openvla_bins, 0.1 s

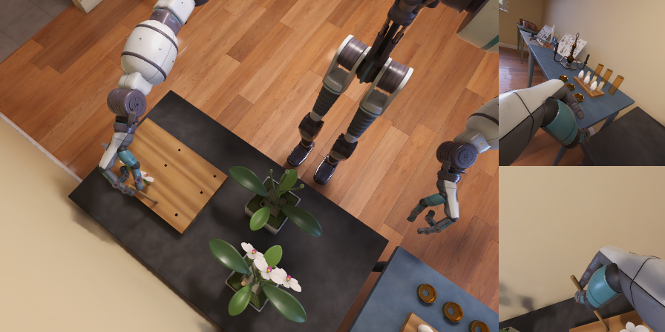R -349 65 910, 44 84 33, -84 51 -18, 0, tips 22 44 153, 24 69 154, 9 54 84. L 561 192 1005, -66 61 44, -55 -79 28, 12, tips 21 -35 153, 23 -81 155, 9 -54 93. Base. Camera 1147, 0 -32 -95

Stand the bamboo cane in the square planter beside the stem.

128 126 121 128 128 128 0 128 128 128 128 128 128 128 128 127 128 128 128 128 128 128 25 128 128 128 128 128 128 128 128 128 128 128 128
